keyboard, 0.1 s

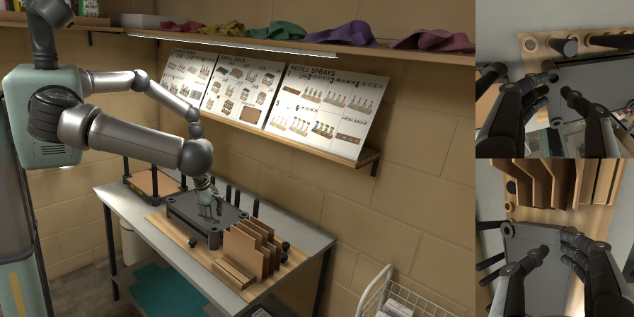R -46 682 1091, 34 93 13, -56 31 -77, 17, tips 0 -18 145, 23 17 146, 0 17 146, -23 16 147. L -148 679 1440, 11 98 -19, 59 -22 -78, 17, tips 0 18 145, 23 -17 147, 0 -17 147, -23 -17 146. Base. Camera 1619, 2 37 93, 100 -6 0

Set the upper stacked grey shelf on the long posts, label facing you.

R> a4 f4 s7 k2 q4 L> a2 f5 w4 i1 e5
